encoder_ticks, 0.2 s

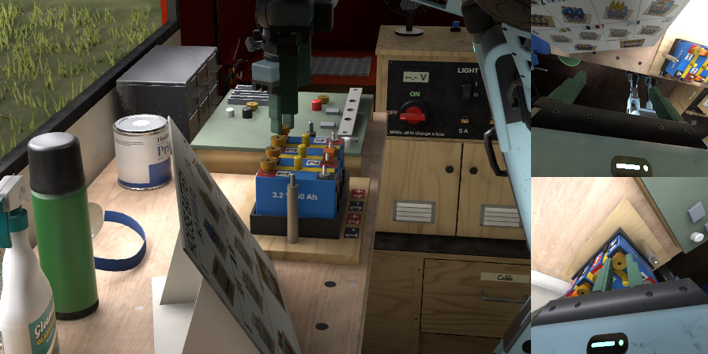R joints 123 25 -102 101 102 -81 105, 459 -77 151, 0 1 -100, -50 -86 -1, 23. L joints 4 126 36 111 -51 92 -142, 376 339 345, 0 0 -100, 0 -100 0, 110. Torso joints 466. Base. Camera 228 1389 669, 16 -91 -39, -99 -17 -2
3449,2329,886,3201,3205,1123,3240,23,2091,3487,2463,3308,1467,3095,432,110,466,0,0,2048

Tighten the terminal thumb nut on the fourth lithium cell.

3456,2326,875,3203,3210,1132,3294,33,2090,3486,2462,3309,1466,3094,432,110,467,0,0,2048
